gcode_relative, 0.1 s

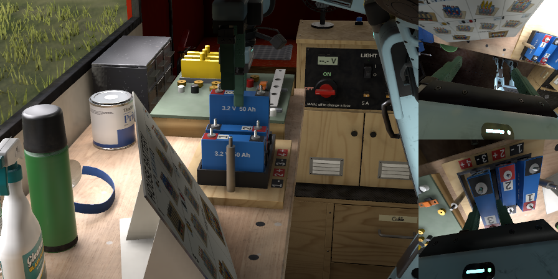R 412 -24 172, 1 0 -100, -1 100 0, 36. L 376 339 345, 0 0 -100, 0 -100 0, 110. Base. Camera 228 1389 669, 16 -91 -39, -99 -17 -2

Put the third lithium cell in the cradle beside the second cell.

T1 G91 G1 X-0.2 Y0.2 Z-7.7 A-0.2 B0.1 C0.0 S0.0
